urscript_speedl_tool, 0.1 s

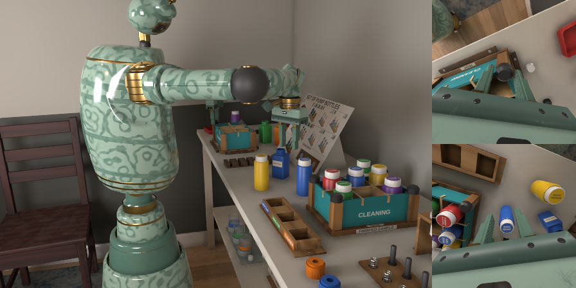R 221 333 1156, 0 100 0, -64 0 76, 40. L -21 414 1933, 1 100 1, 42 -1 91, 40. Base. Camera 1325, -1 27 96, 100 4 0

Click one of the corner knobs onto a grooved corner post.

speedl(in_tool([0.000, 0.000, 0.000, 0.00, 0.00, 0.00]), a=5) # right
rq_move(162) # right
speedl(in_tool([0.000, 0.000, 0.000, 0.00, 0.00, 0.00]), a=5) # left
rq_move(154) # left
set_base([0.000, 0.000, 0.00])
